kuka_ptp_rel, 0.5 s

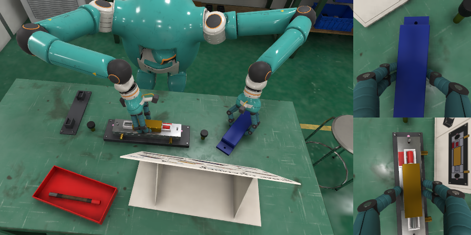R joints 129 56 -82 104 103 -69 76, 512 -1 75, 9 30 -95, 100 -1 9, 44, tips 0 -31 145, 12 30 147, -12 30 147. L joints 95 113 -67 130 -91 60 -79, 459 356 25, 33 -5 -94, -55 -82 -15, 50, tips 0 34 145, 12 -34 146, -12 -33 146. Torso joints 322. Base. Camera 971 96 757, -59 1 -81, -6 100 6

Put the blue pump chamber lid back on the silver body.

R: PTP_REL {A1 0.88, A2 7.59, A3 4.46, A4 1.79, A5 3.29, A6 -7.60, A7 -37.81}
R: GRIP(41.7)
R: SET_thumb({thumb_x 0.0, thumb_y 1.1, thumb_z 0.1})
R: SET_middle({middle_x 0.0, middle_y -1.1, middle_z 0.1})
L: PTP_REL {A1 7.99, A2 -1.64, A3 9.27, A4 -3.74, A5 11.03, A6 14.81, A7 -3.98}
L: GRIP(35.3)
L: SET_thumb({thumb_x 0.0, thumb_y -1.4, thumb_z -0.5})
L: SET_index({index_x 0.0, index_y 1.1, index_z -0.2})
L: SET_middle({middle_x 0.0, middle_y 1.2, middle_z 0.0})
